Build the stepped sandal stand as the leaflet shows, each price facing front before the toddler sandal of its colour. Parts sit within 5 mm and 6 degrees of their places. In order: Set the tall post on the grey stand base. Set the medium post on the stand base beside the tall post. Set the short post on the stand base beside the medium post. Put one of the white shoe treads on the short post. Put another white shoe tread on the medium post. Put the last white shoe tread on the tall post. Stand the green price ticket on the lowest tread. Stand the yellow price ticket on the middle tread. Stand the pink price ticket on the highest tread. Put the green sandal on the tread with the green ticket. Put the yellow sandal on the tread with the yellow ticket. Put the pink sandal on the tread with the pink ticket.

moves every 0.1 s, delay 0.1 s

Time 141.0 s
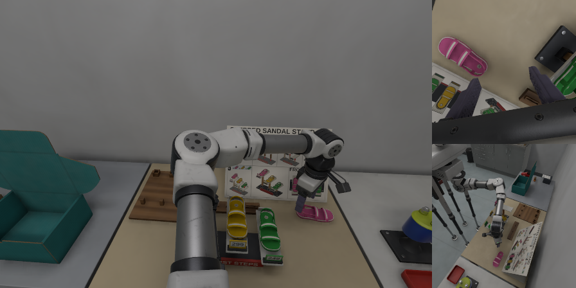C534 R573634368500600500429500429075e490564336

R527510513500482500500
R527511513501482500500
R526513513501482500500
R525514513500482500500
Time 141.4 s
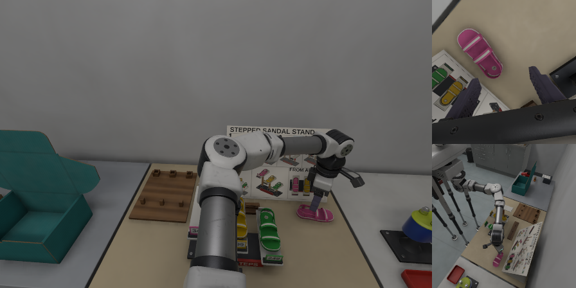C534 R587640374500600500454500411075e507569337

R523516512500482500500
R521518510501483500500
R515517507501486499500
R508516504500489499500
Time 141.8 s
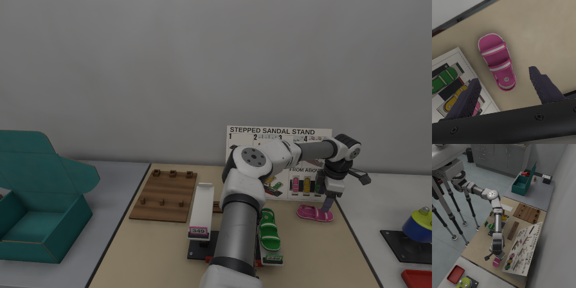C534 R595646378500600500477499403075e517574336

R502509503500494500500
R501503500
hold
hold
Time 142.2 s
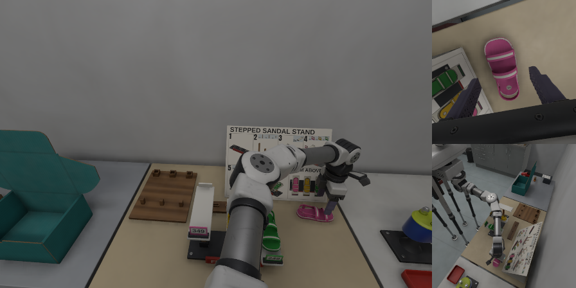C534 R597650380500600500487500401075e520576335

R494510502
R488521503
R487529503
R490532502
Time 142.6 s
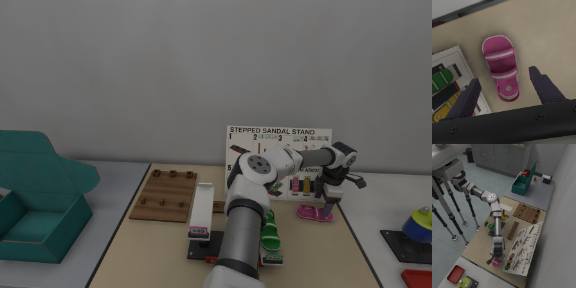C534 R595654380500600500486500401075e518578336

R495528501
R499520500
R500510500
hold
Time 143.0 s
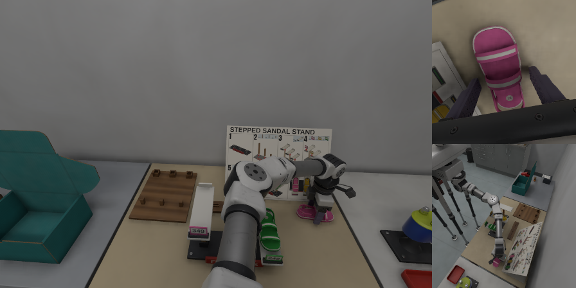C534 R592666381500600500486499401075e517584336

R500500500
hold
R500500500501500500469
hold
hold
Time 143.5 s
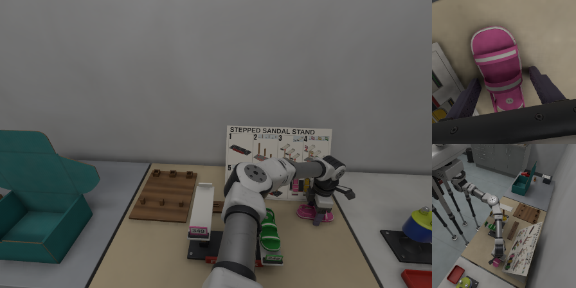C534 R592667381500600500486500401075e517585336

hold
hold
hold
R500498500
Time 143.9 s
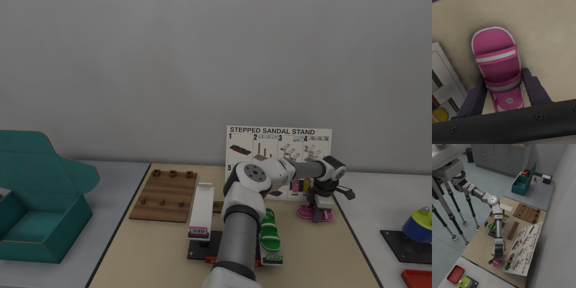C534 R592667381500600501486501401051e517584336

R499487500499503500500
R499473500500506499500
R497459500500510499500
R493451498500514500500
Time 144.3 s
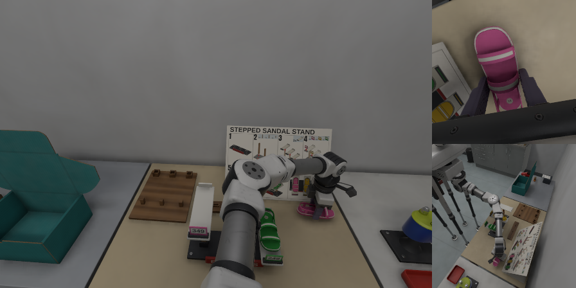C534 R592661381500600500482500402046e515581336

R487449497500517500500
R482450495500518500500
R474454494500517500500
R468459492500517500500
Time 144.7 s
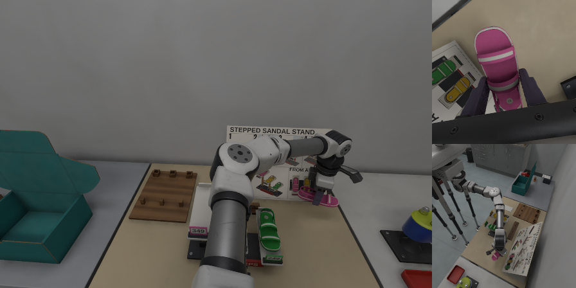C534 R587640379501600500459501409046e507570337

R460468490500517500500
R454476488499517500500
R451482487499517500500
R450486487500517500500
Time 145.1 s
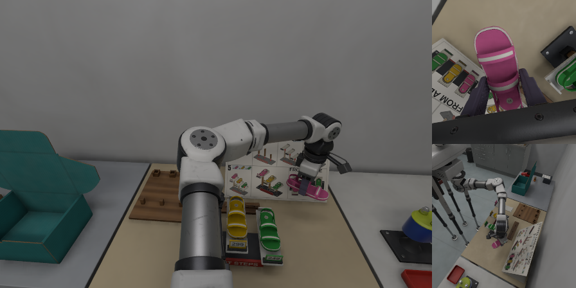C534 R570625375501600500437501422046e489560335

R449488487500517501500
R449488487499517501500
R449488487499517500500
R449488487500517500500
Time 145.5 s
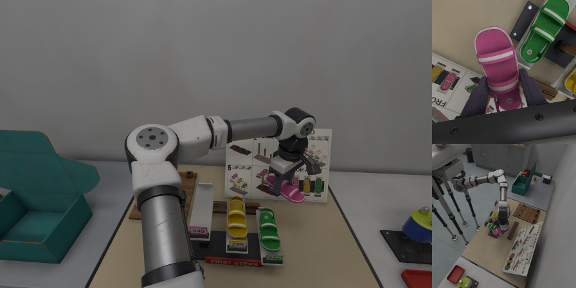C534 R548619369500600500419500441046e468556328

R449488486500517500500e457494473
R449488486499517500500e459495471
R449488487499517500500
R449488487500517500500
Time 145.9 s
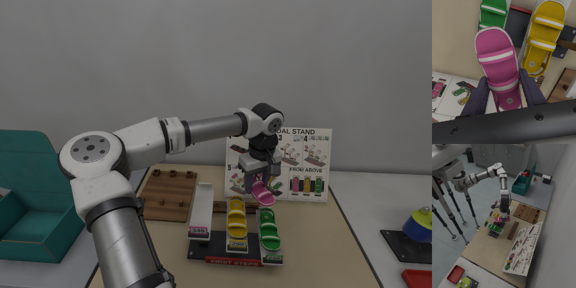C534 R526614363501600500407501464046e448554317

R449489487500517500500
R450491487500517500500
R451497487499517500500
R455503488499516501500
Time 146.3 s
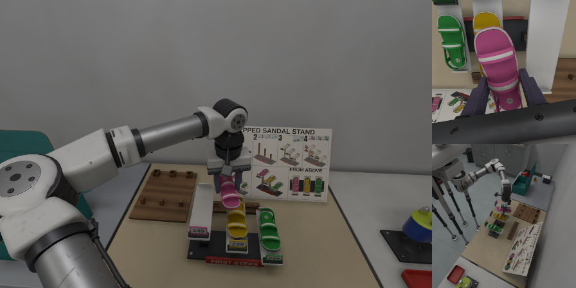C534 R504609358501600500401501489046e432556302

R469512492500512501500
R484517496500507500500
R494513499
hold
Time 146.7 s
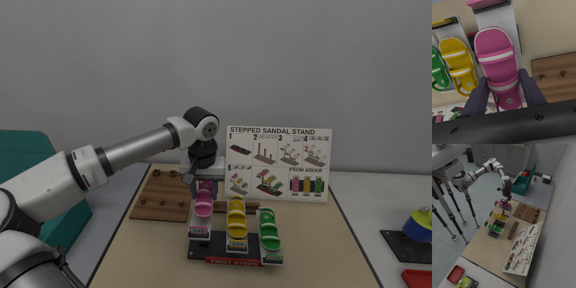C534 R490613354501600500400501507046e424561292

hold
hold
R499505500501500501500
R498510499502501501500
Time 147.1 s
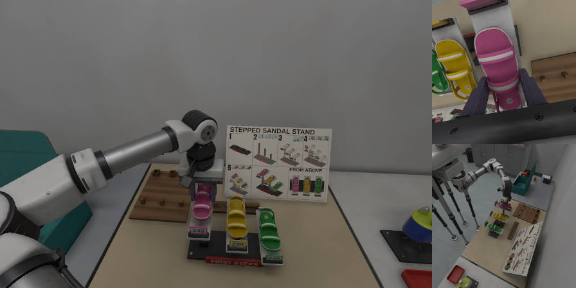C534 R489615354500600500400500507046e423562292

R498511499
R499509500
hold
hold
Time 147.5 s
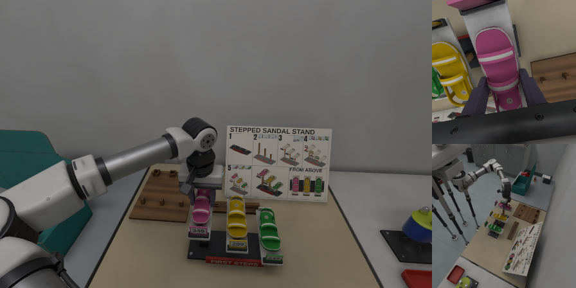C534 R489619354500600501400500508046e422563291

R500500500
hold
R500500500500500500530
hold
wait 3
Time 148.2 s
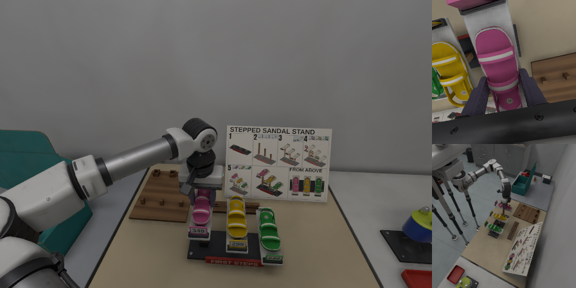C534 R489619354500600501400500508051e422564292

hold
hold
hold
R500498500
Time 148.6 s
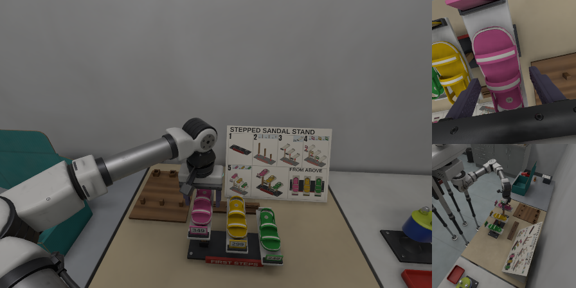C534 R489619354500600501400500508076e422564292

R500489500
R500479499
R500473496
R500471491
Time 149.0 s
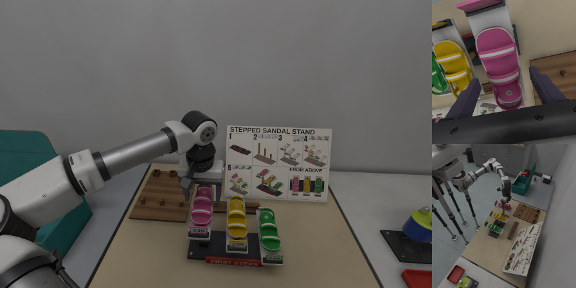C534 R489613353500600501400500508076e423561291

R501473478
R502475466e494484478
R502478458
R503481455
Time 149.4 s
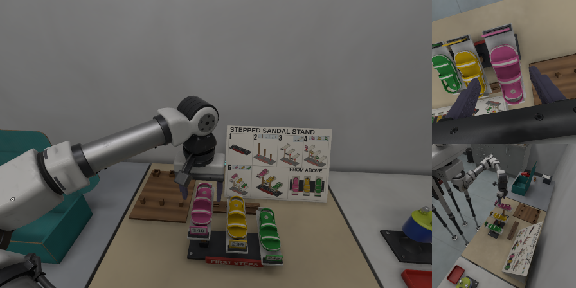C534 R490601342500600502400500508076e421555285

R503484455
R502485457
R502487464
R502490472e498494483
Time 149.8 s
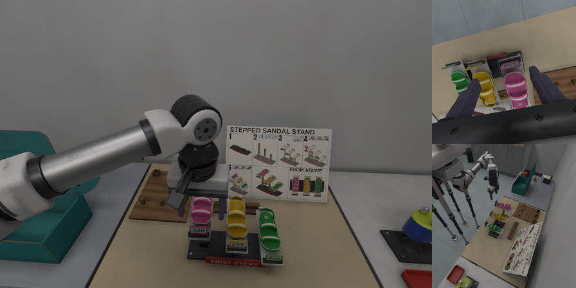C534 R491594324500600502400500508076e418552273

R501495484
hold
hold
hold
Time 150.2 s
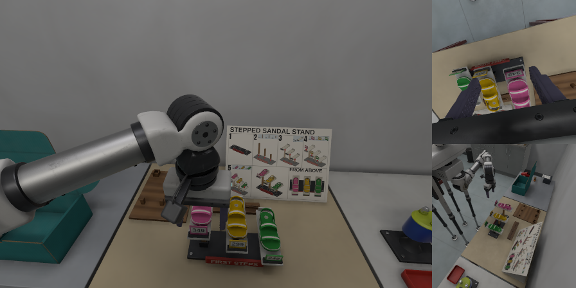C534 R491592318500600502400500508076e417551268

hold
R511508501500500501460
R522518502500499501460
R531527502499499500460
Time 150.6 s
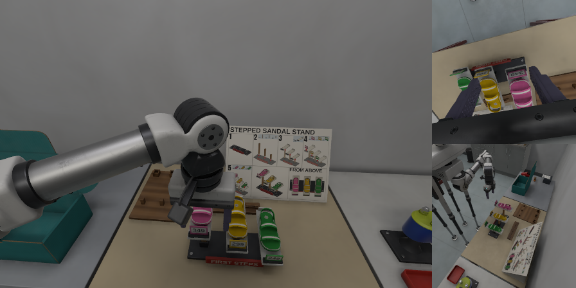C534 R495594318499600501400499508075e418550270

R535531502499500499460
R537533503500500500460e516511546
R539534503500500500472e520515550
R540534503
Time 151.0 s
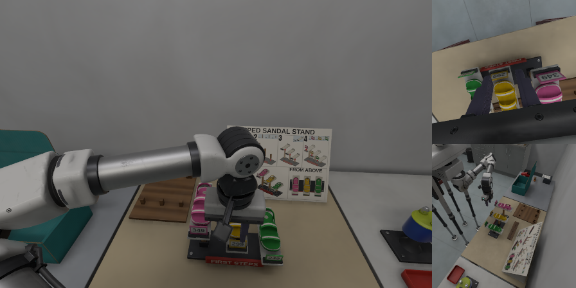C534 R510608320499600500400499507034e424550286

R539533503
R539533503
R538533503500499499500
R536532503
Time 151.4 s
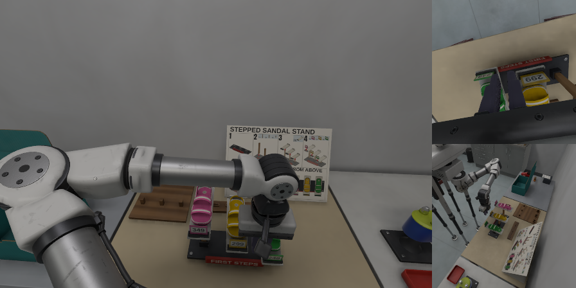C534 R527623321499600500400499507012e437553306

R531530502
R519525501
R506520501
R501511502
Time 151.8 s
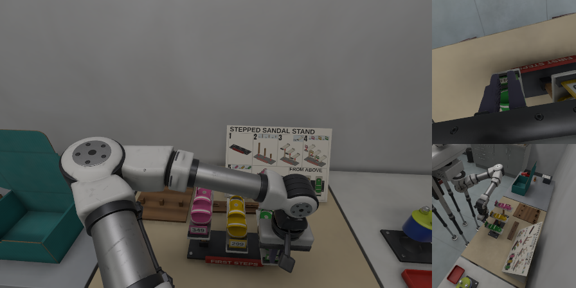C534 R538635322499600500400499506012e449557318

R500504502
R500500503
R500499503
R500499503
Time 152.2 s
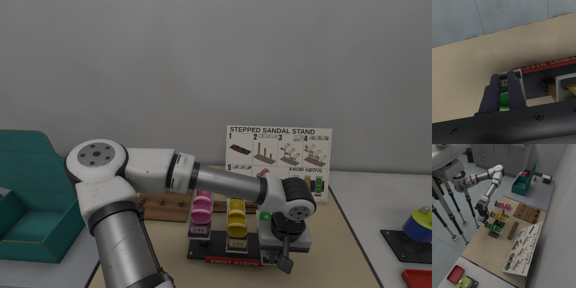C534 R538637323500600500400500507012e450559319

R500500502
hold
hold
R500486498500500500540
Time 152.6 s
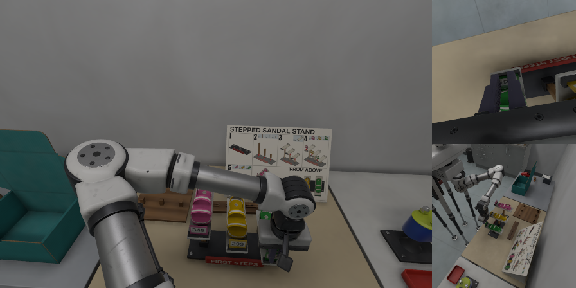C534 R538637323500600500400500507012e450559319

R498471496500500500540
R493459493500500500540
R487453492500500500540e484484481
R481451492500500501540e479499483
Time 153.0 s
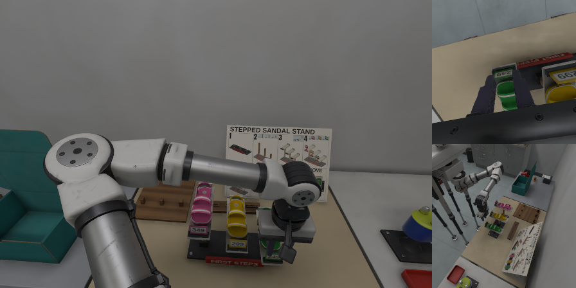C534 R536623321500600500400500507033e447554316

R478451492500500501535e478502482
R477452492
R478454492
R481461493
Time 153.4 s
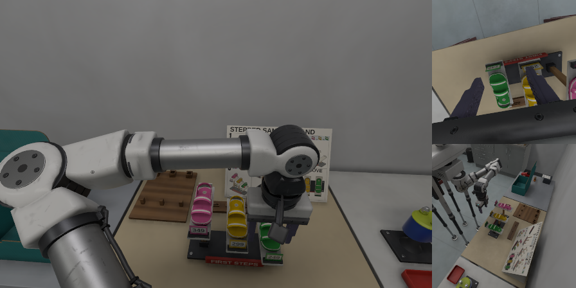C534 R527602318500600501400500506073e438552307

R486470496
R492484498
hold
R500500500
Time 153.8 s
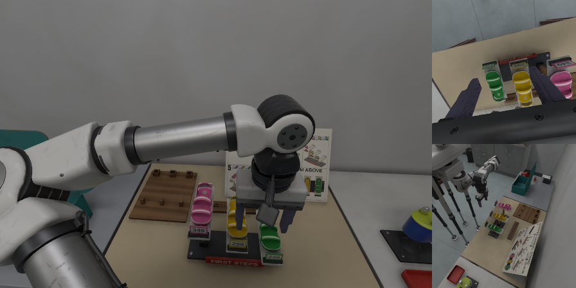C534 R522591316500600500400500506076e434549301

hold
hold
hold
hold
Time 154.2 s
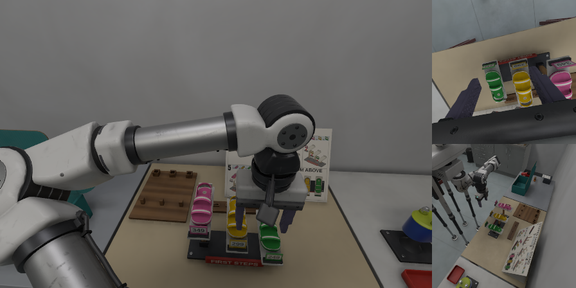C534 R522591316499600500400499506076e434549301

hold
hold
hold
hold
